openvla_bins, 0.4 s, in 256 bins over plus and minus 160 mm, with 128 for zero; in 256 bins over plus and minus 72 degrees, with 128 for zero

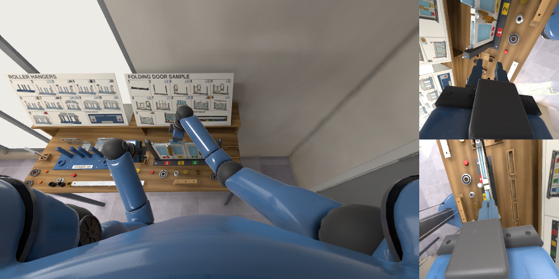R -188 0 828, -36 49 79, -1 -85 52, 3. L -324 68 740, 0 16 99, 1 99 -16, 30. Base. Head 0 58. Camera 956, 0 -53 -85

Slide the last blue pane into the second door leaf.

127 138 144 128 128 128 0 128 128 128 128 128 128 82 128 128 128 128 128
